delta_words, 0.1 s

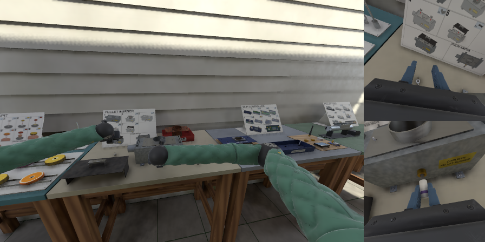R -129 445 614, -13 66 74, 98 0 18, 18. L -465 377 747, -27 62 74, 94 0 35, 40. Base. Camera 492, 0 31 95, 100 0 0

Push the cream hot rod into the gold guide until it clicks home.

R left 2 away 10 tipaway 0 close 17 L right 0 B500500500
